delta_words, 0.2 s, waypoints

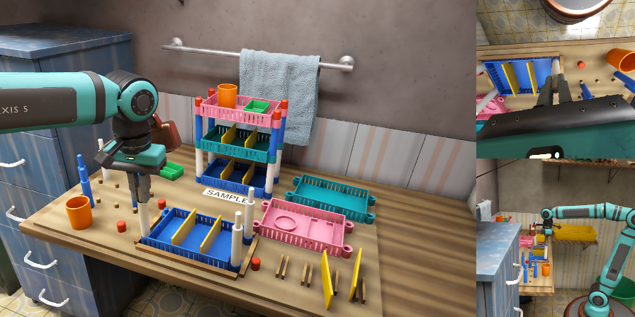R -192 411 561, 0 100 1, -99 0 16, 11. Camera 563, 2 48 88, 100 -5 0

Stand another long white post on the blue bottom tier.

R down 10 tipaway 0 close 11
